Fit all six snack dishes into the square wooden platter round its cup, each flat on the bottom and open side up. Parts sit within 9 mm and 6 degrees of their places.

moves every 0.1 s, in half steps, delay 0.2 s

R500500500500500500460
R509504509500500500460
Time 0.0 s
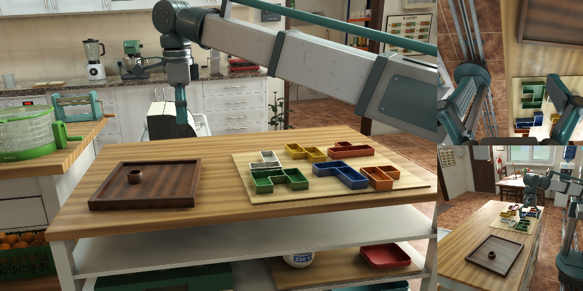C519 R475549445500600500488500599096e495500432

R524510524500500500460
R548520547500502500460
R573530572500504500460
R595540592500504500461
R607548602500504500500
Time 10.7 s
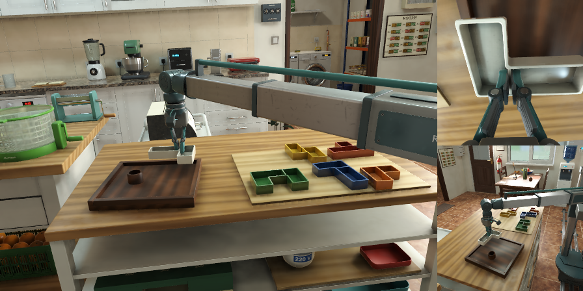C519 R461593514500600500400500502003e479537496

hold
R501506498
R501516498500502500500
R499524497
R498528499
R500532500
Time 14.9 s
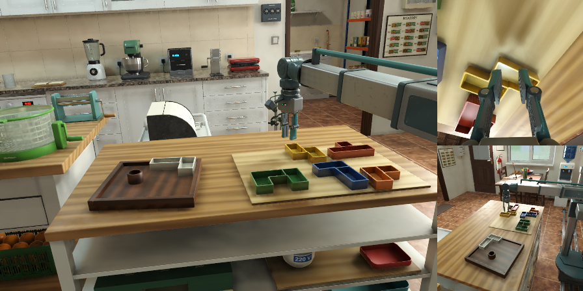C519 R560589528499600500443500582024e565534505

R659500524500542500500
R659502523500542500500
R648506522500540500500
R629512520501536498500
R603514515501528498500
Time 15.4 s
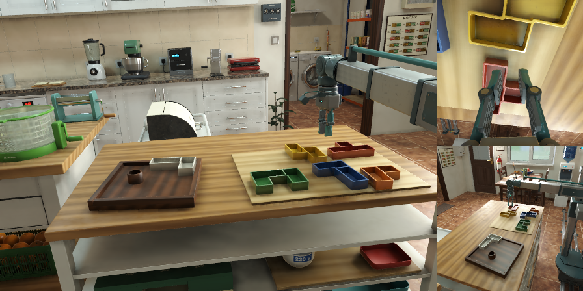C519 R592589533499600500470500596024e594534509

R573514511499520497500
R545512505498512499500
R521508502
hold
hold
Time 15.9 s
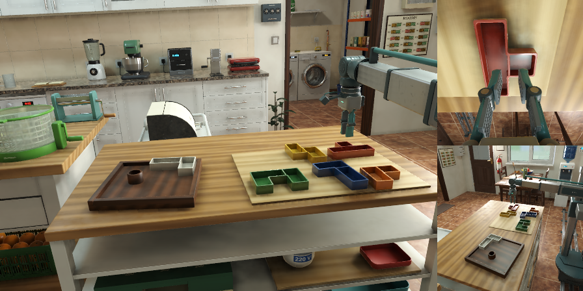C519 R610592536500600500487500599024e612536511

hold
R500516500501502498500
R501534498
R500552496500502500500
R500560496
R501556498
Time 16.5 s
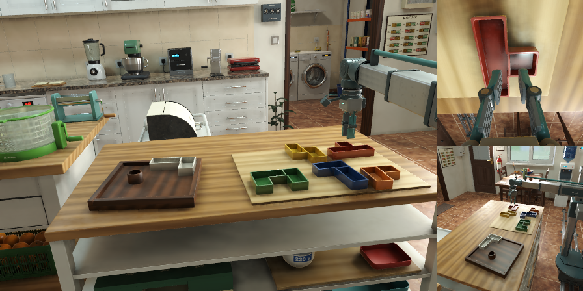C519 R611594536500600500488500599024e612539511

R500546500
R500530500
R500520500502500501476
hold
R500506500
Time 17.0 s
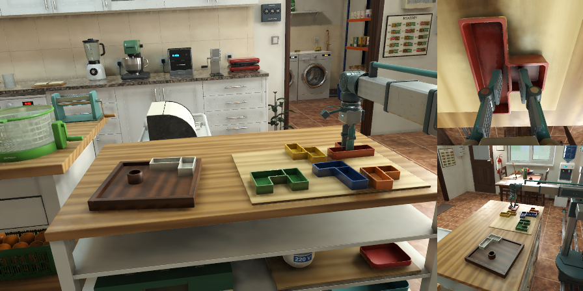C519 R611605536500600499489501599024e613548511

hold
hold
hold
hold
hold
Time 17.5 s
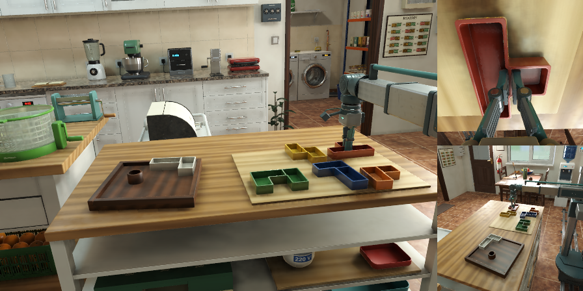C519 R611606535499600500489500599004e613549510

R500478500
R496456498
R476426485500502500500
R449414472
R412426452498504499500
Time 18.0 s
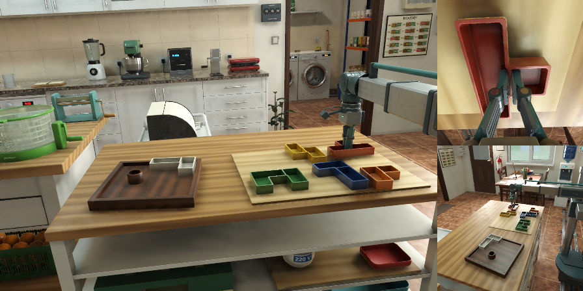C519 R611604536499600500489500599003e613547510

R385452436498504499500
R365476426500504500500
R359490420500504500500
R357496419500504500500
R356498421499506502500
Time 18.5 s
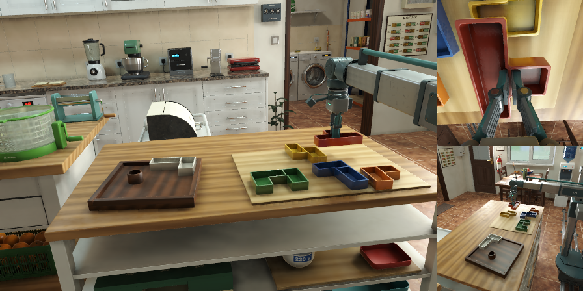C519 R593591526500600500491500600003e597536501

R354500420499506502500
R354500420
R355498419500504500500
R357498419500504500500
R357498419499506502500
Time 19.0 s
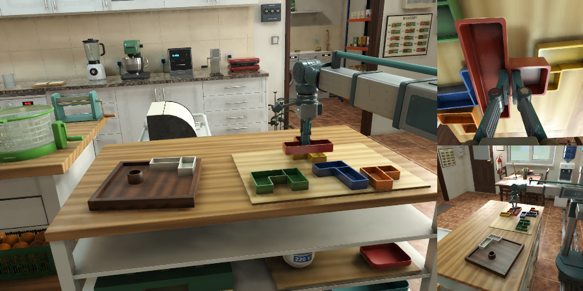C519 R563591509500600500495500600003e572536486

R356498421499506502500
R356498421
R356500421499504502500
R356500421499504502500
R358502422500504500500
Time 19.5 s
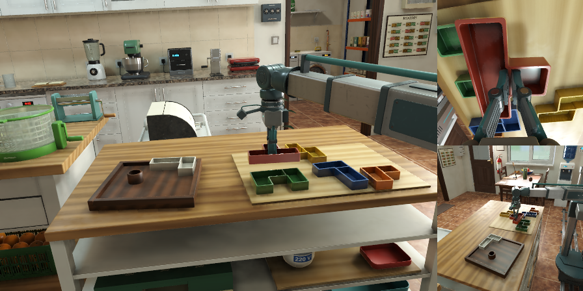C519 R533591493500600500498500600003e546536472

R372504429500504500500
R392508440500504500500
R420512454
R446512470499502502500
R471508483
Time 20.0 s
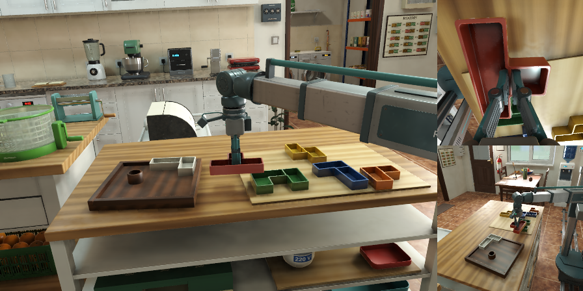C519 R505591478500600501501499600003e522536459

hold
hold
hold
B501500500
B508500500
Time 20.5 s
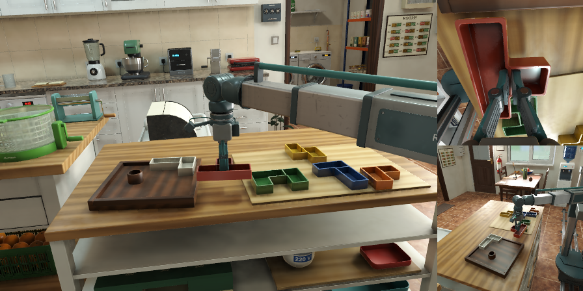C519 R498593474500600500502500600003e516538456

B521500500
B536500500
B548499500
B556499500
B558500500
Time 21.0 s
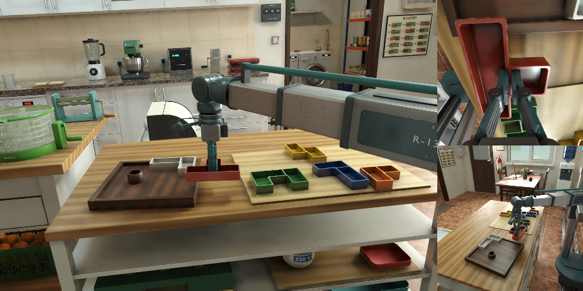C519 R488593472499600500502500600003e508538455

B556500500
B550500501
B539500501
B525499500
B511499499
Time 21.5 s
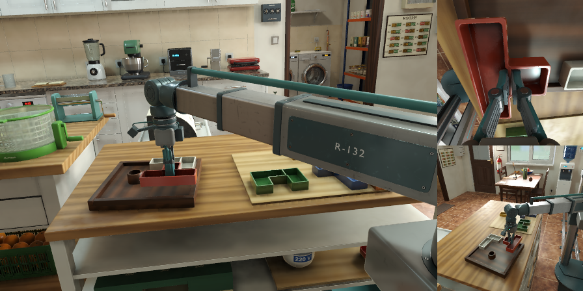C519 R457593469500600500502500600003e477538451

hold
hold
hold
hold
hold
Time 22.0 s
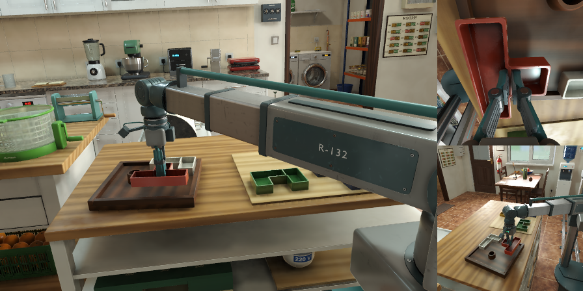C519 R454593469500600500502500600003e471538451

hold
R501506498
R501514498
R501524498
R501528498
R500530500
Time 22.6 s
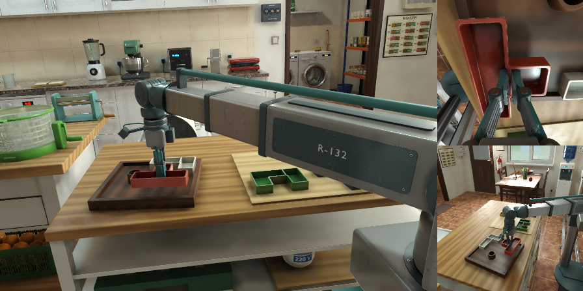C519 R453594468500600500502500600003e471539450

R500530500
R500530500
R500526500
R500520500
R500514500
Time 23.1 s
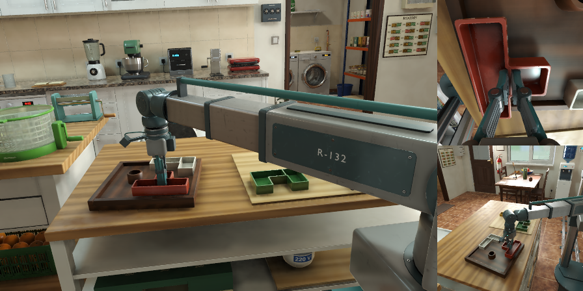C519 R453601468500600500502500600003e471544450

R500510500
hold
hold
hold
hold
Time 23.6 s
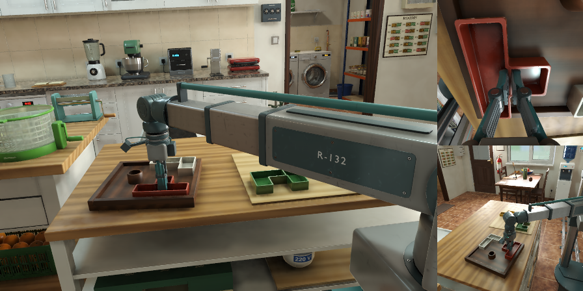C519 R453604468500600500502500600003e471547450

R500498500
hold
hold
hold
R500500500500500500518
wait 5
R500494500
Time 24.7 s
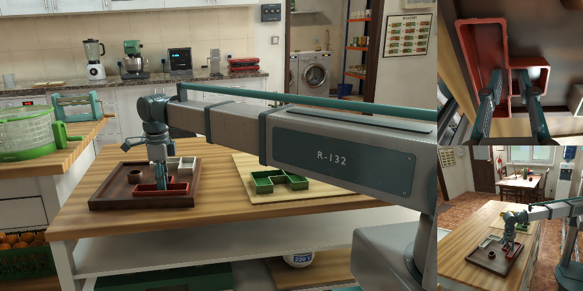C519 R453604468500600500502500600024e471547450

R502476501
R512452499500502500500
R535428502500508500500
R568422504500518500500
R606440508500528500500
R634464511500536500500
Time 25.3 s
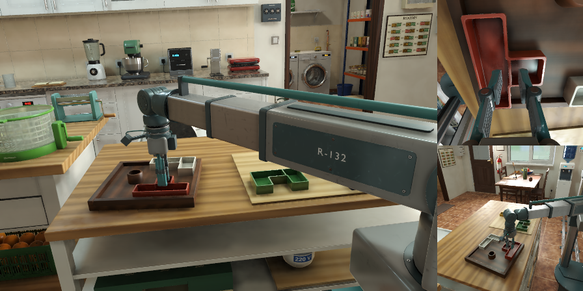C519 R455597468500600500503500600024e473541450

R651484513500538500500
R655494513500540500500
R656498511500542500500
R656500511501542498500
R658500512501542498500
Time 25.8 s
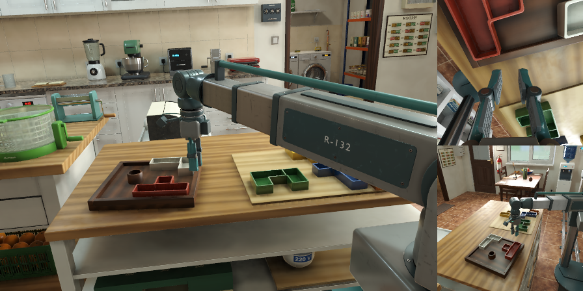C519 R481589471499600500527500596024e497534450

R658500512499542497500
R658500512498542499500
R656500511500542500500
R656500511501540498500
R658500512501540498500
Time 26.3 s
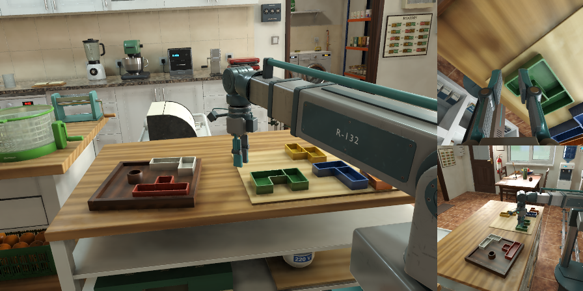C519 R514589473499600500554500584024e525535451

R657500514501540498500
R657500514501542498500
R655500513501542498500
R656500511499542497500
R658500512498542499500
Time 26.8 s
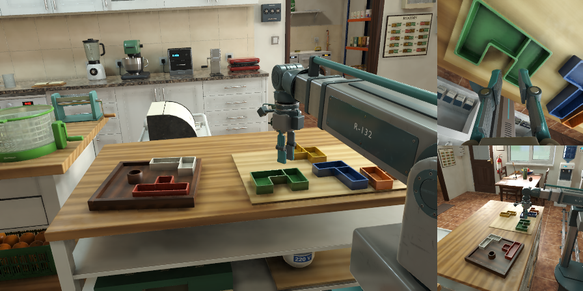C519 R547589476499600501576500565024e553535451

R658500512498542499500
R657500514501542498500
R655500513501540498500
R655502513501540498500
R651504513501540498500
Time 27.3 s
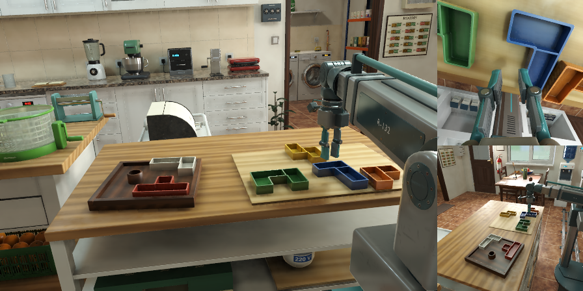C519 R579589478499600500592501539024e580535453

R634510511501536498500
R610514509499528497500
R578516506498520499500
R550514503498512499500
hold
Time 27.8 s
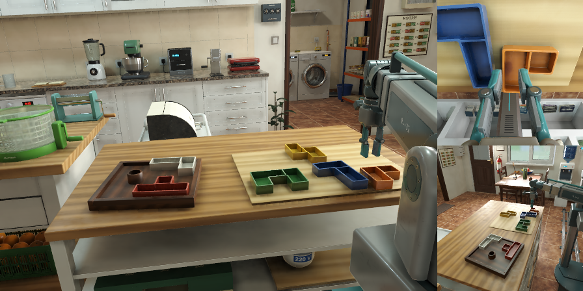C519 R609590481500600501599500513024e604536456

R511504501501504498500
hold
R500500500
hold
hold
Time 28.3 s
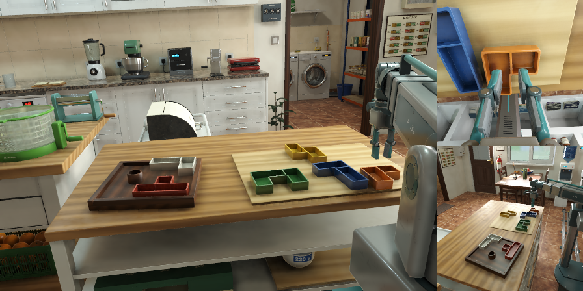C519 R615592481500600500600500507024e609537457

R500512500
R501530503
R501548503
R502560501
R500556500
R500548500500498500500
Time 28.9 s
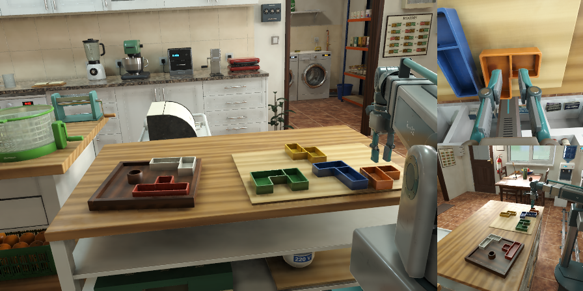C519 R615596481500600500600500507024e609540457

R500532500
R500520500500500500476
R500512500
hold
R500504500
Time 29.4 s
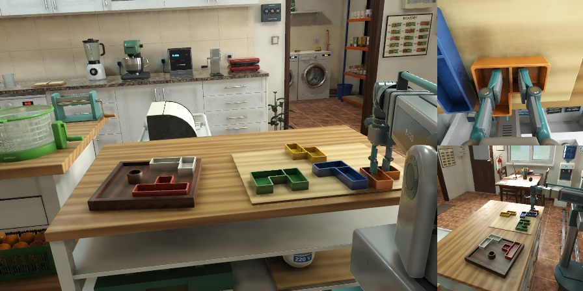C519 R615605481500600500600500508024e609548457

hold
hold
hold
hold
R500480500
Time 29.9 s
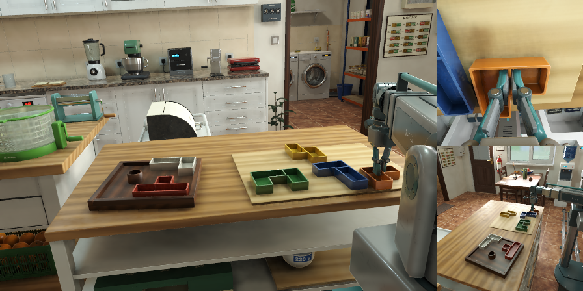C519 R615606481500600500600500507003e609549457

R497454501
R485418503
R463398506
R421410513
R382440520
